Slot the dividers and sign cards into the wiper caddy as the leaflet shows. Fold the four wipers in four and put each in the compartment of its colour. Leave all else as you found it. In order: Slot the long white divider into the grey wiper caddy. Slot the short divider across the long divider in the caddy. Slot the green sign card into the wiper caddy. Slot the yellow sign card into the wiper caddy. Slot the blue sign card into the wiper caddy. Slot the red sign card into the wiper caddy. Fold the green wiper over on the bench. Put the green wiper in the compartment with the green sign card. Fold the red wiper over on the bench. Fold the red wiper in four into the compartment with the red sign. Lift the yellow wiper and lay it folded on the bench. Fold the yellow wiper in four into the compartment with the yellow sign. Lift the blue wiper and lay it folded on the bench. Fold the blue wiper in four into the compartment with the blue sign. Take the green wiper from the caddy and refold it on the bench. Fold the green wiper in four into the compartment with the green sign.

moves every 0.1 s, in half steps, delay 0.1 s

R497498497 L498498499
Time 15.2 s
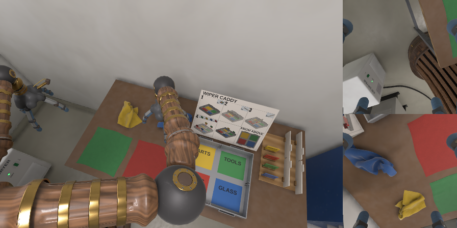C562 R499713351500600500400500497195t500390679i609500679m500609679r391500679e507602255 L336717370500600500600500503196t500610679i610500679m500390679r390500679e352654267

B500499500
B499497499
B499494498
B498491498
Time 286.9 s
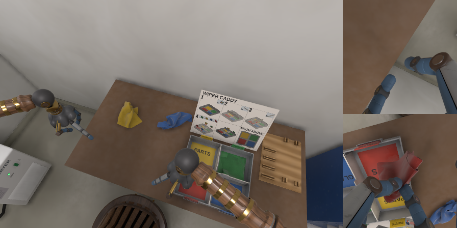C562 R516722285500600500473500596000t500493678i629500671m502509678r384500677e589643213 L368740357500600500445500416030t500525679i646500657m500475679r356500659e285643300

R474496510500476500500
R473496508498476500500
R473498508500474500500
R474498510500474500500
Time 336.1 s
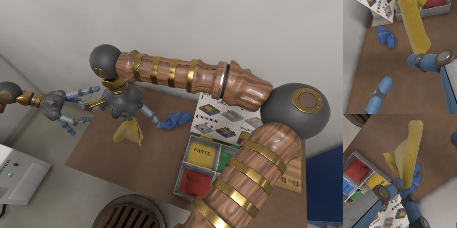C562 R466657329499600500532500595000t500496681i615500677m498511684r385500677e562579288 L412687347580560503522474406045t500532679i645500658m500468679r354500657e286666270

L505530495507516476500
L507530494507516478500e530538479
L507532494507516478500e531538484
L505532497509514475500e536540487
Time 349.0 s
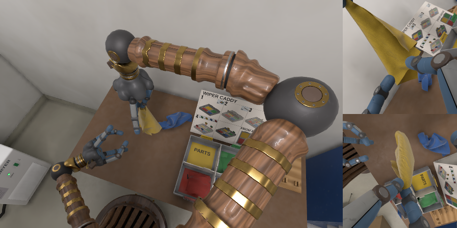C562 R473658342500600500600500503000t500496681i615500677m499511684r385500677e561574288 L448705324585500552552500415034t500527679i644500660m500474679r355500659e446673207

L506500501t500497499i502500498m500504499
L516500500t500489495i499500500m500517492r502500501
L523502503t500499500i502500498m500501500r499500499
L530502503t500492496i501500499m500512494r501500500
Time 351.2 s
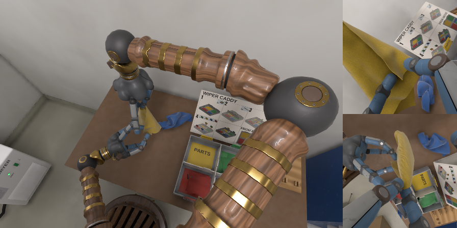C562 R473658342500600500600500503000t500496681i615500677m499511684r385500677e561574288 L473707332585500552552500415025t500522679i646500657m500478679r354500657e450668206

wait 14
Lt500496500m500505500
Lt500495500
Lt500495500m500506500
Lt500495500m500506499
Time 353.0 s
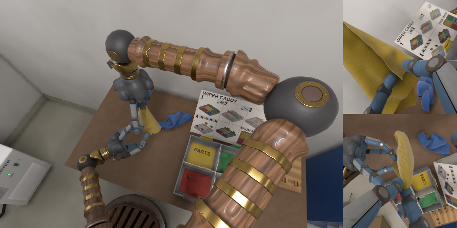C562 R473658342500600500600500503000t500496681i615500677m499511684r385500677e561574288 L473707332585500552552500415016t500518679i646500657m500483679r354500657e450668206

Lt500495500m500506499
Lt500495500m500506500
Lt500495500m500505500
Lt500495500m500505500
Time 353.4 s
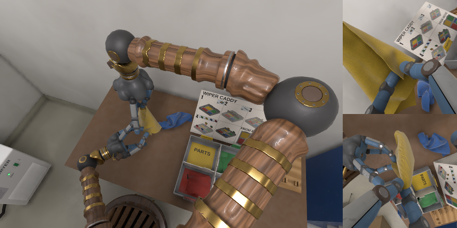C562 R473658342500600500600500503000t500496681i615500677m499511684r385500677e561574288 L473707332585500552552500415003t500512679i646500657m500489679r354500657e450668206

Lt500495500m500507501
Lt500494499m500507501
Lt500492500m500509499
Lt500490499m500511496
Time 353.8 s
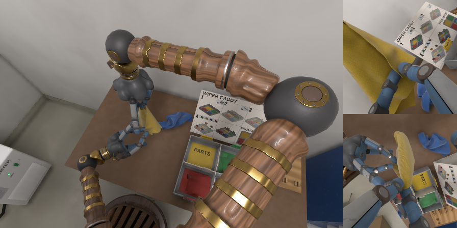C562 R473658342500600500600500503000t500496681i615500677m499511684r385500677e561574288 L473707332585500552552500415000t500509682i646500657m500490683r354500657e450668206

Lt500482488i495500504m500530483r505500504
Lt500471478i492500506m500547467r507500506
Lt500466472i492500506m500555458r508500506
Lt500465473i492500506m500552459r508500506
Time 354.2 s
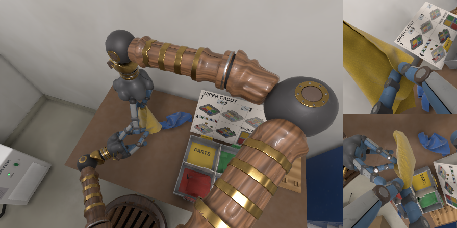C562 R473658342500600500600500503000t500496681i615500677m499511684r385500677e561574288 L473707332585500552552500415000t500508681i639500663m501493683r360500663e450668206

Li492500506r508500506
Lt500466475i492500505r508500505
Lt500468476i492500505r508500505
Lt500469477i492500505r508500505
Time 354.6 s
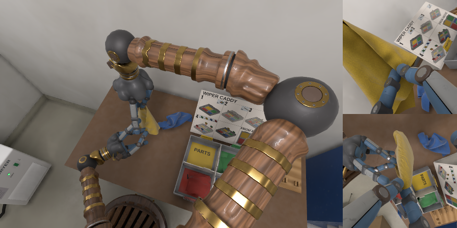C562 R473658342500600500600500503000t500496681i615500677m499511684r385500677e561574288 L473707332585500552552500415000t500506679i630500669m501492683r370500669e450668206

Li492500504r508500505
Li492500504r509500505
Li493500504r509500504
Lr507500503
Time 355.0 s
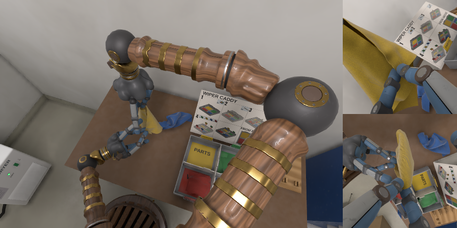C562 R474658342500600500600500503000t500496681i615500677m499511684r385500677e561574288 L473707332585500552552500415000t500506679i620500674m501492683r381500675e450668206

Li495500503
hold
hold
hold
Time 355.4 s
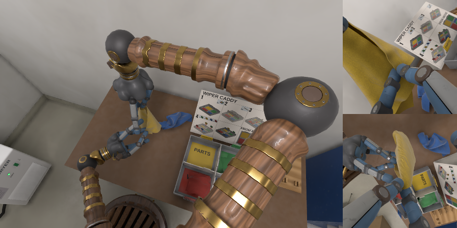C562 R474658342500600500600500503000t500496681i615500677m499511684r385500677e561574288 L473707332585500552552500415000t500506679i616500677m501492683r384500677e450668206

hold
hold
hold
hold
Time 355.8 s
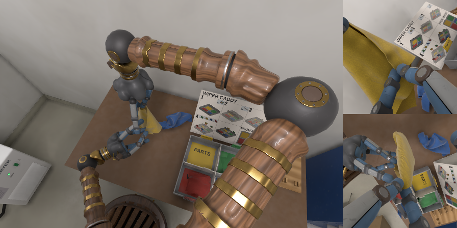C562 R473658342500600500600500503000t500496681i615500677m499511684r385500677e561574288 L473707332585500552552500415000t500506679i616500677m501492683r384500677e450668206

hold
hold
hold
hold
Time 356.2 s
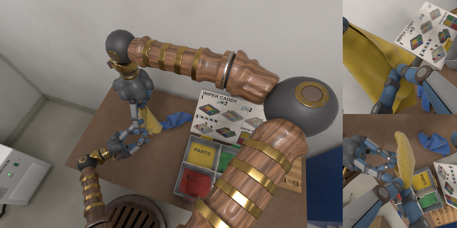C562 R473658342500600500600500503000t500496681i615500677m499511684r385500677e561574288 L473707332585500552552500415000t500506679i616500677m501492683r384500677e450668206

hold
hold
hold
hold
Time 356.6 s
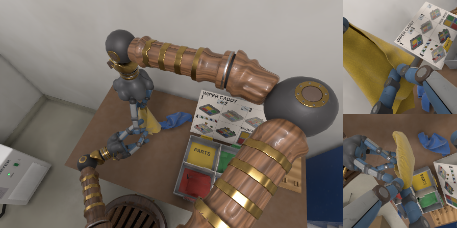C562 R473658342500600500600500503000t500496681i615500677m499511684r385500677e561574288 L473707332585500552552500415000t500506679i616500677m501492683r384500677e450668206

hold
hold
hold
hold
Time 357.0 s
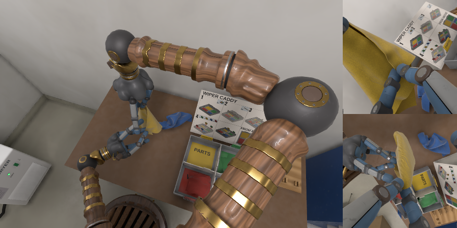C562 R473658342500600500600500503000t500496681i615500677m499511684r385500677e561574288 L473707332585500552552500415000t500506679i616500677m501492683r384500677e450668206

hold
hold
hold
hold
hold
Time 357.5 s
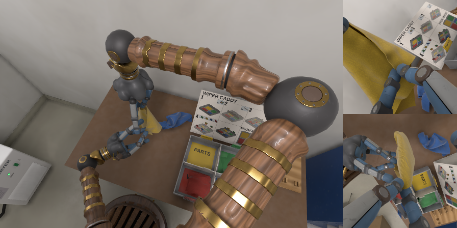C562 R473658342500600500600500503000t500496681i615500677m499511684r385500677e561574288 L473707332585500552552500415000t500506679i616500677m501492683r384500677e450668206

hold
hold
Lm499549462
Lt500474481i504500498m499546466r497500499
Lt500494493i516500492m498520486r486500493
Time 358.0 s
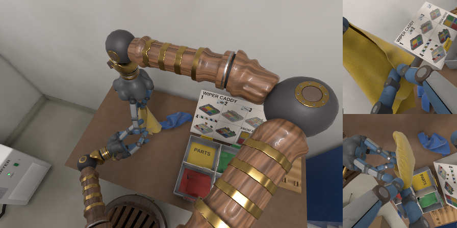C562 R474658342500600500600500503000t500496681i615500677m499511684r385500677e561574288 L473707332585500552552500415000t500505679i616500677m502492683r383500676e450668206

Lt500512500i522500487m498495495r478500487
Lt500517501i523500484m498486497
Lt500518502i516500487m497480498r484500489
Lt500510501i510500492m499485500r489500491
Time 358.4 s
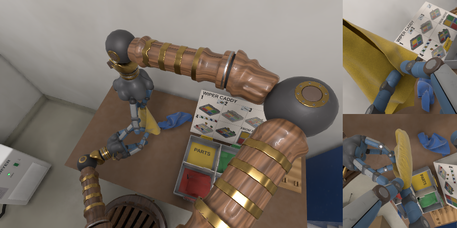C562 R473658342500600500600500503000t500496681i615500677m499511684r385500677e561574288 L473707332585500552552500415019t500521679i642500661m500482679r361500663e450668206

Lt500502500m500495500
L496498499t500498500
L491498496
L483498490m500501500
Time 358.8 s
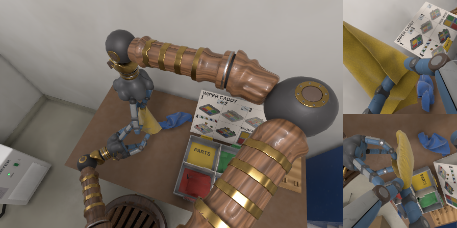C562 R474658342500600500600500503000t500496681i615500677m499511684r385500677e561574288 L472707332585500552552500415026t500523679i646500657m500477679r354500657e450668206

L471498482m500501500e498500499
L458498477e508496506
L443498474e502502508
L437500476500502500500e487518505
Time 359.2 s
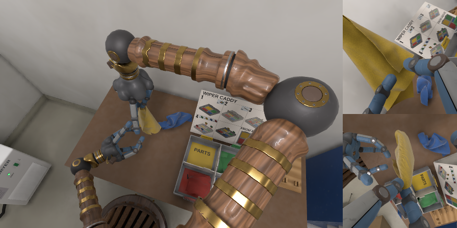C562 R473658342500600500600500503000t500496681i615500677m499511684r385500677e561574288 L464707327585500553553500415025t500522679i646500657m500478679r354500657e451668206

L446500490500512500500e465544516
R496498499500498500500 L462500505502522500500e438572525
R496498499500482500500 L473500515501526498500e426582534
R496500499500464498500 L478500520500528498500e415584540
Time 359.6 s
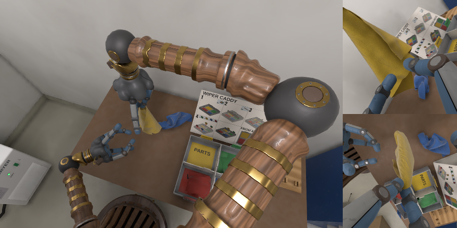C562 R473658342500600500600500509000t500496681i615500677m499511684r385500677e561575288 L455707327591500541541500409025t500522679i646500657m500478679r354500657e439681210

R498500499500456498500 L478500522500528500500e399586542
R498498499500452500500 L477498524502528500500e390582548
R497498497500450500500 L477498524502528500500e390572559
R497498497500448500500 L477498526500528500500e401558568
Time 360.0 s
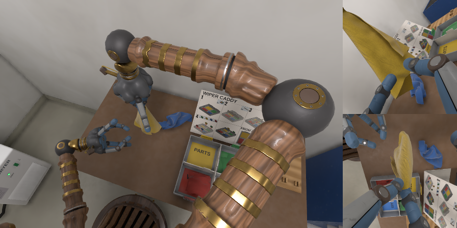C562 R473658342500600500590500545000t500496681i615500677m498511684r385500677e561577288 L451707332598500520520500402025t500522679i646500657m500478679r354500657e416698220

R497500497498446500500 L477498526500528500500
R498500499498444500500e497510505 L477500526500528500500
R498498499500440500500 L479500525500528500500
R498496499502438500500 L479498525501526498500
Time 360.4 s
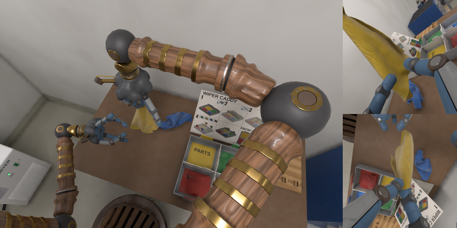C562 R473658342500600499561501579000t500496681i615500677m498511684r385500677e562579288 L447707337600501497497500400025t500522679i646500657m500478679r354500657e396707236

R497498497500438500500e497512505 L479498523501526498500
R499500496500436498500 L481500523500526500500
R500500498500434500500 L482500521500522500500
R498498499500432500500e502514501 L485498516500516500500
